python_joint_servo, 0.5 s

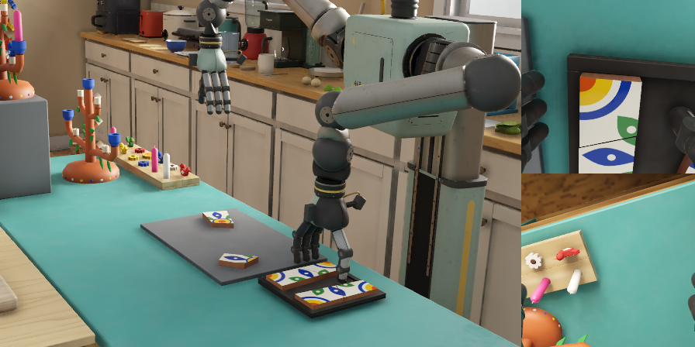R joints -32 134 43 121 -71 32 64, 449 -282 244, 0 0 -100, 0 100 0, 126, tips 0 -75 145, 23 74 147, 0 74 147, -23 74 147. L joints 104 70 -118 121 -73 -3 61, 412 352 32, 1 -3 -100, -20 98 -3, 96, tips 0 58 145, 23 -56 146, 0 -56 147, -23 -56 147. Torso joints 724. Base. Camera 1048 1583 599, -36 -89 -27, -93 36 3
right.servo_j([-0.554, 2.343, 0.747, 2.104, -1.237, 0.552, 1.114])
right.gripper.move(0.126)
right.move_thumb(0.000, -0.075, 0.145)
right.move_index(0.023, 0.074, 0.147)
right.move_middle(0.000, 0.074, 0.147)
right.move_ring(-0.023, 0.074, 0.147)
left.servo_j([1.813, 1.220, -2.059, 2.116, -1.277, -0.052, 1.070])
left.gripper.move(0.096)
left.move_thumb(0.000, 0.058, 0.145)
left.move_index(0.023, -0.056, 0.146)
left.move_middle(0.000, -0.056, 0.147)
left.move_ring(-0.023, -0.056, 0.147)
torso.move(0.724)
base.move(0.000, 0.000, 0.000)

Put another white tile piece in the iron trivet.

left.servo_j([1.838, 1.226, -2.040, 2.130, -1.311, -0.028, 1.082])
left.gripper.move(0.097)
left.move_middle(0.000, -0.056, 0.146)
left.move_ring(-0.023, -0.057, 0.146)
